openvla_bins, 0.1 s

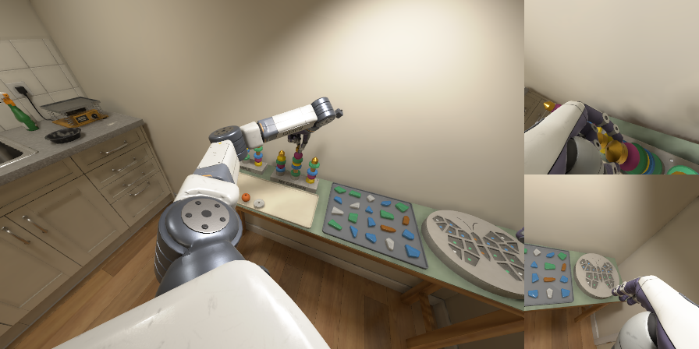R 365 53 224, 0 77 64, 89 -29 35, 96, tips 15 -12 123, 21 106 124, 4 106 125, -13 107 122, -28 104 102. L 164 -118 773, 0 77 64, 44 57 -69, 9, tips 5 -30 124, 26 -62 126, 7 -45 69, -10 -42 62, -22 -40 56. Base. Head 63 40. Camera 608, 0 -77 -64

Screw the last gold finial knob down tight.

128 128 128 128 128 128 255 128 128 128 128 128 128 128 128 128 128 128 128 128 128 128 128 128 128 128 128 128 0 124 133 129 131 123 130 128 128 128 128 128 128 128 128 128 128 128 128 128 128
